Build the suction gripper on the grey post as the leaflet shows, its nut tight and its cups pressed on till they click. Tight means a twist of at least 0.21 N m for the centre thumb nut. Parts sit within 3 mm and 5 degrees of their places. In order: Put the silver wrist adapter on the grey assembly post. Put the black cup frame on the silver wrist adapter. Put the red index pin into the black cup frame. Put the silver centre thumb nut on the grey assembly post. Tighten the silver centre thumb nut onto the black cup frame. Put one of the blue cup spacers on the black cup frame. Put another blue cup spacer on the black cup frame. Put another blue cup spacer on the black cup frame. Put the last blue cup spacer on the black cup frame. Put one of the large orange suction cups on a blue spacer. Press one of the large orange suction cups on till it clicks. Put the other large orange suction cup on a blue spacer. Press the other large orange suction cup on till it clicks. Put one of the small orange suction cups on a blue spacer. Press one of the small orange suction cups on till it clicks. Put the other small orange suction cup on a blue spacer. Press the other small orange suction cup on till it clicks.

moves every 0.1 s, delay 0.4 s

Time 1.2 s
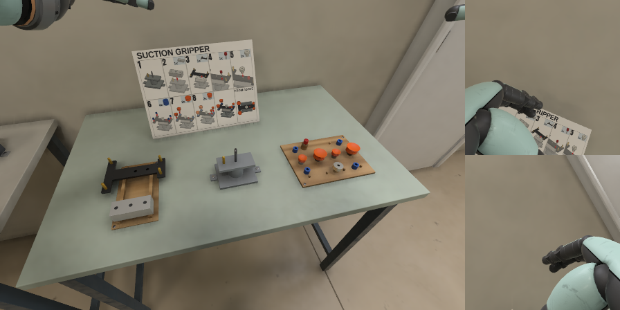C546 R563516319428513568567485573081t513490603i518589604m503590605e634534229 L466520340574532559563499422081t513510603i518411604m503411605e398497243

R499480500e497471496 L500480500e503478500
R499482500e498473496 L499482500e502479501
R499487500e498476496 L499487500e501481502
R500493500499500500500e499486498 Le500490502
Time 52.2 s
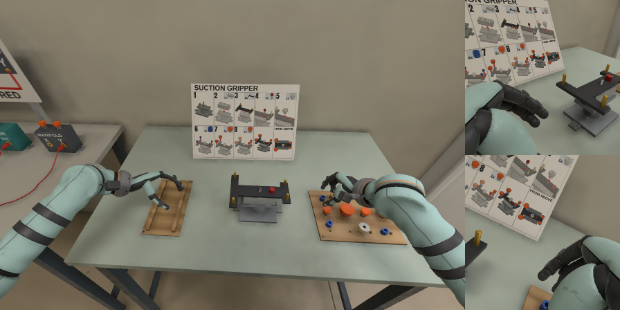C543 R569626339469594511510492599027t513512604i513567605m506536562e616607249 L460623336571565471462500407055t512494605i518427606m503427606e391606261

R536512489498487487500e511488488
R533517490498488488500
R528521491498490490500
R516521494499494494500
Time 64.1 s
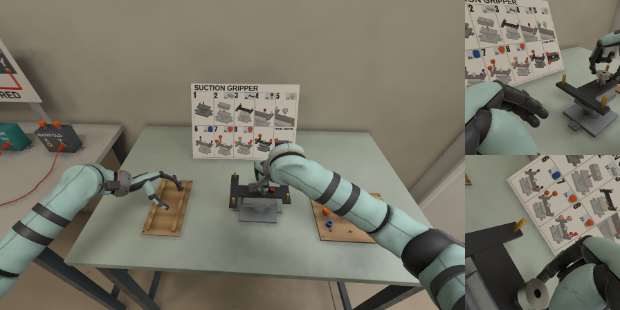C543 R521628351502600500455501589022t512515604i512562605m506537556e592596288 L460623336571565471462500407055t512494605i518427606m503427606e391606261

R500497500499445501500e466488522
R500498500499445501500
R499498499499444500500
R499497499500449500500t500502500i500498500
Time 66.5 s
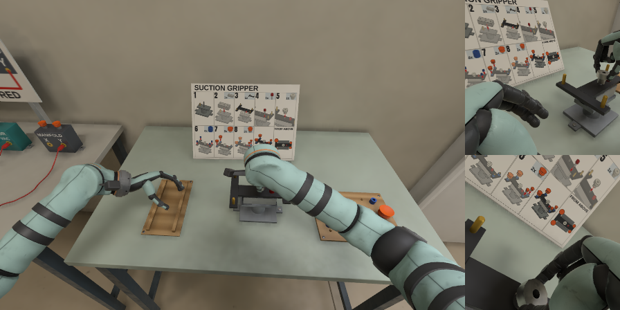C543 R521628351498600500552501585014t512520604i513557605m506537554e566605289 L460623336571565471462500407055t512494605i518427606m503427606e391606261

R501498499500499499500t502514497i502487497
R501498499500493500500t500504499i500497499
R501498500500483500500t499499500i499502500
R501498500500467500500t499498500i500502500
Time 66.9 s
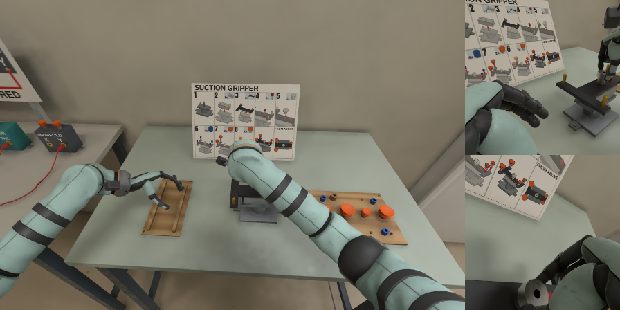C543 R521628351500600500567500574013t512522604i512558605m506538554e562606288 L460623336571565471462500407055t512494605i518427606m503427606e391606261

R502499499500452500500t499498500i500503500
R502499498499446500500t499497500i500503500
R502498498499444500500t499497500
R501497499499444501500
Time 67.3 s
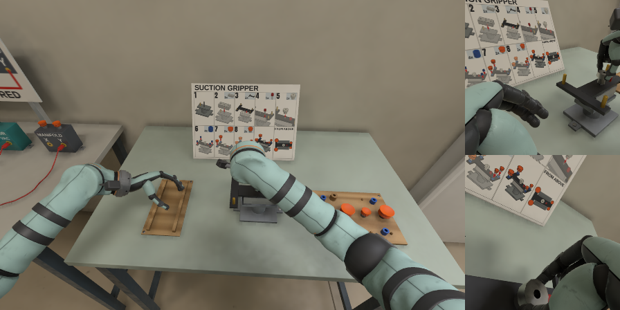C543 R521628351500600500552500585015t513520604i512559605m506538554e572602290 L460623336571565471462500407055t512494605i518427606m503427606e391606261

R501498499499444501500t500498500i500501500m500499503
R501498500499445501500t501498500m500500505
R501498500500445502500i501501500m500500505
R501498500500445502500m500500505
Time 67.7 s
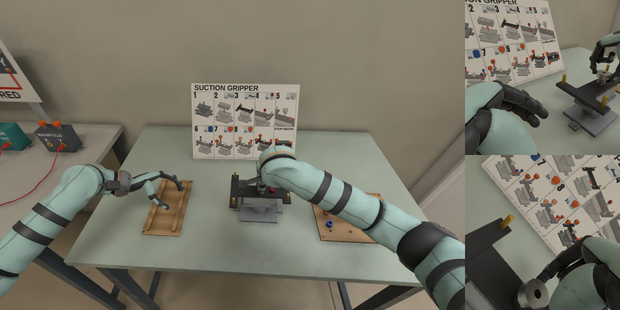C543 R521628351502600500474500597020t512517604i512562605m506538554e591594290 L460623336571565471462500407055t512494605i518427606m503427606e391606261

R501498500499445501500i500501500m500499504
R500497500499445501500
R499497499499444501500
R499497498499444501500
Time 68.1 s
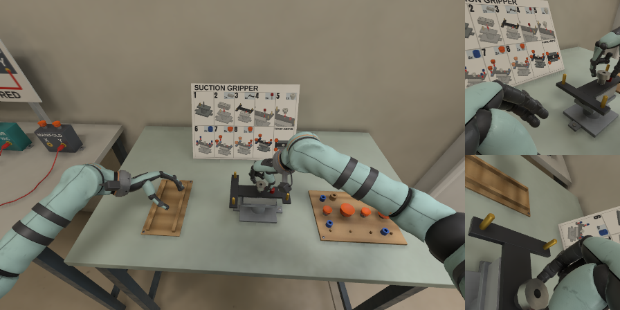C543 R521628351501600500411501546022t512515604i513563605m506537559e594588292 L460623336571565471462500407055t512494605i518427606m503427606e391606261

R499497498500450500500t500503500i500498500
R499497498500476500500t500505500i500496500
R500497498500505500500t500505500
R502498498500530500500t500504500i500496500
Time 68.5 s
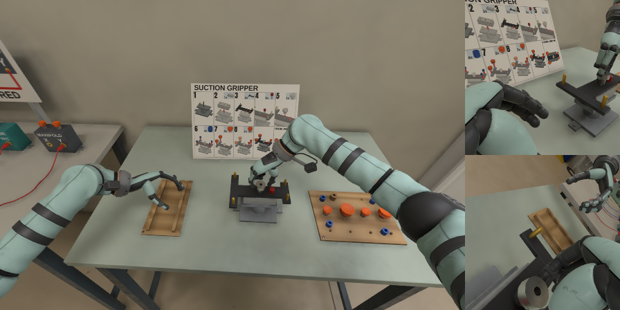C543 R521628351500600500403500476022t513515604i512563605m506536562e582584299 L460623336571565471462500407055t512494605i518427606m503427606e391606261

R503499498500547500500t501504499i501497500
R502499498500554500500t502516495i502485496m500500498
R501499499501555501500t503530489i504472489m500500497
R500499499501555501500t504533485i505467484e530508482
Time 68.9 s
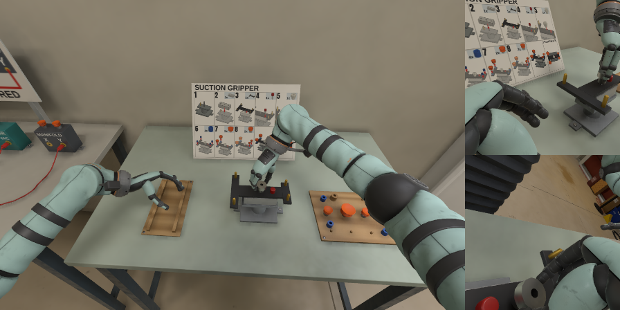C543 R521628351500600500415500448017t512518605i512560605m506536562e577582301 L460623336571564471462500407055t512494605i518427606m503427606e392606260

R500498499501554501500t504531486i504468485m500500497
R500498499501554501500t506530487i502470486m500500497
R500498499501555501500t506526490i502474490e496510497
R500498499501555501500t505520493i502481493m500500497
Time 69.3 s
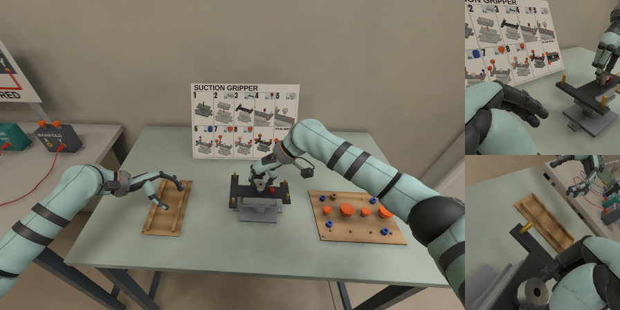C543 R521628351501600500403501526011t512523603i516558605m506536560e594586293 L460623336571565471462500407055t512494605i518427606m503427606e391606261

R500498500501555501500t502514496i502487496
R500498500501555500500t501510498i502491498m500500497
R500498499501555499500t500507499i500494499
R500498499500555499500t500505499i500496499m500501499
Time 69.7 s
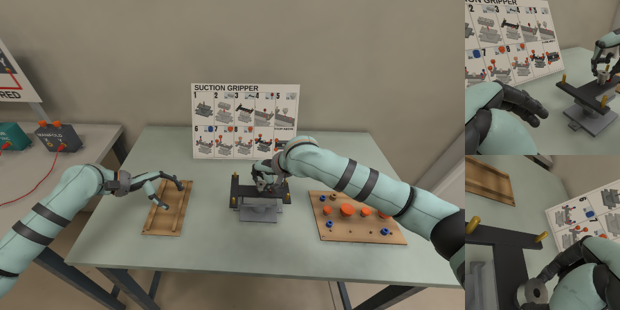C543 R521628351500600499453501589011t513523604i512557605m506536557e594590291 L460623336571565471462500407055t512494605i518427606m503427606e391606261

R500498499500550499500t501504499i500498499
R500499499500524499500t501502500i500499500
R500499499500494499500t501500500i501500500m500499501
R501499499500469499500t501499500i500501500
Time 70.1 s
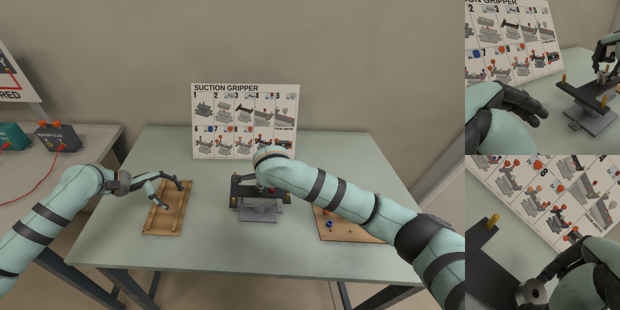C543 R521628351499600500534500594013t513521605i513557605m506536554e576597293 L460623336571565471462500407055t512494605i518427606m503427606e391606261

R502499499500453499500t501498500i501501500
R502499498500446500500t500498500i500502500
R501499498499444500500t500494499i500505500m500500501
R501499499499444500500m500500504
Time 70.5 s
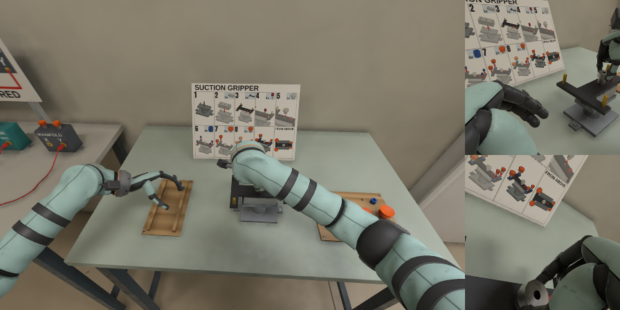C543 R521628351500600500557500582015t512520605i513558605m506537554e571599293 L460623336571565471462500407055t512494605i518427606m503427606e392606261

R501498499499444501500t500497500m500500505
R501498499499444501500i500501500m500500505
R501498500499445502500t500501500m500501504
R501498501499445502500
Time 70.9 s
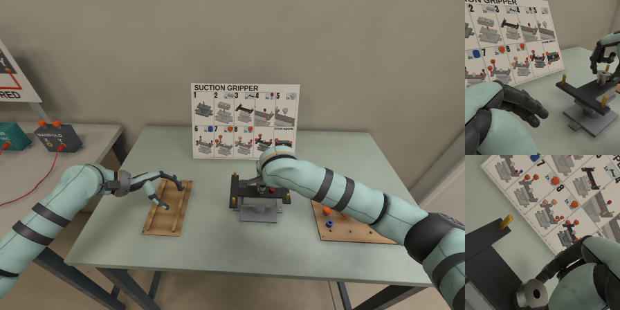C543 R521628351502600500475500597020t513516604i513562605m506536555e593590291 L460623336571565471462500407055t512494605i518427606m503427606e391606261

R500497500500445501500
R499497499499445501500m500500501
R499497499499445501500
R499497499499444501500
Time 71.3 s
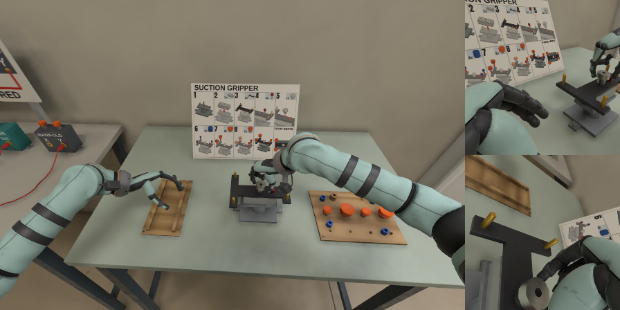C543 R521628351501600500411501546023t513514604i513564605m506536561e595585293 L460623336571565471462500407055t512494605i518427606m503427606e391606261

R499497498499449501500t500502500i500498500
R499497498499475501500t500504500i500496500
R499498498500506500500
R501499498500531499500t499504500i499496500
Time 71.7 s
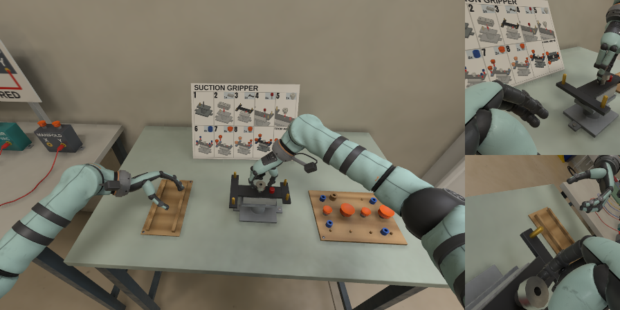C543 R521628351500600500406500466023t513515604i513564605m506537562e577580301 L460623336571565471462500407055t512494605i518427606m503427606e391606261

R503499498500547500500t499503500
R502498498501553501500t500504500i501496500
R501498498501555501500t501516496i502484495m500500498
R500498499501555501500t503528489i505471488m500500497
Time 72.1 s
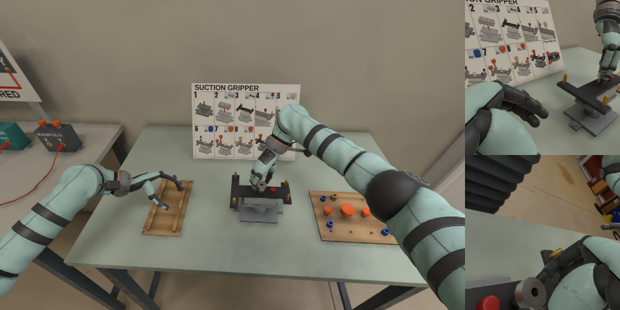C543 R521628351500600500418500443018t513517604i513561605m506536562e573579303 L460623336571564471462500407055t512494605i518427606m503427606e392606260

R500498499501555501500t504529488i505468486e521501488
R500498499501555502500t503528488i505470487m500500497
R500498499501554502500t502526490i505472489m500500497
R500498499501554501500t502522492i504477491
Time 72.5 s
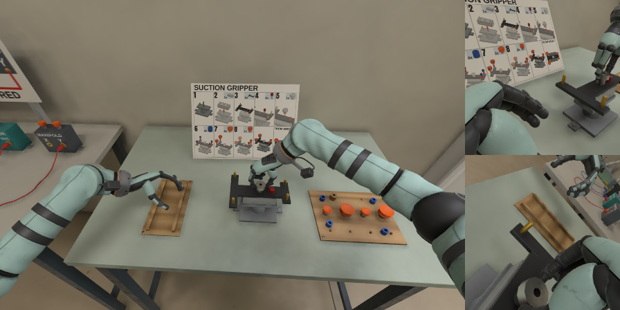C543 R521628351502600500403502526013t513522604i513559605m506537561e595583294 L460622336571565471462500407055t512494605i518427606m503427606e391606261

R499498499501555500500t502516495i502482494m500500497
R499498500501556500500t502511497i500487496
R499498500501556500500t504508498i497490497m500500497
R500498499500555499500t504507499i498493499
